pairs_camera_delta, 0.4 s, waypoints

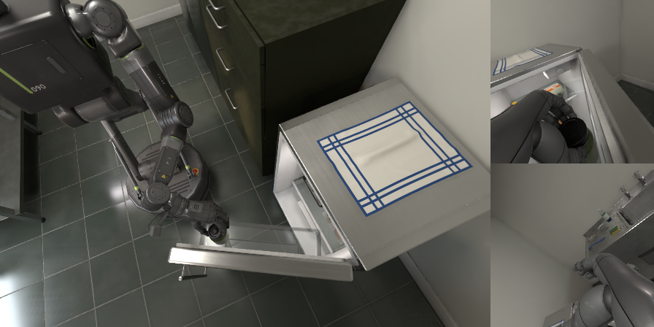R -533 -26 296, 98 -20 7, 21 91 -36, 96, tips 15 -12 123, 21 106 124, 4 106 125, -13 107 122, -28 104 102. L -97 222 749, 32 72 61, -95 23 22, 41, tips 15 -19 124, 21 -75 126, 3 -75 126, -12 -69 122, -28 -71 109. Camera 1587, -8 -41 -91

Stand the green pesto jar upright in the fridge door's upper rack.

R: position x=+0 y=+0 z=+0 rotation rx=-0.1 ry=+0.1 rz=+0.0 | L: position x=+3 y=+17 z=+36 rotation rx=-0.3 ry=-0.4 rz=-0.5 grip=-14 thumb thumb_x=+4 thumb_y=-35 thumb_z=-12 index index_x=-1 index_y=+23 index_z=-5 middle middle_x=+2 middle_y=+13 middle_z=-4 ring ring_x=+0 ring_y=+0 ring_z=+0 little little_x=+0 little_y=+0 little_z=+0
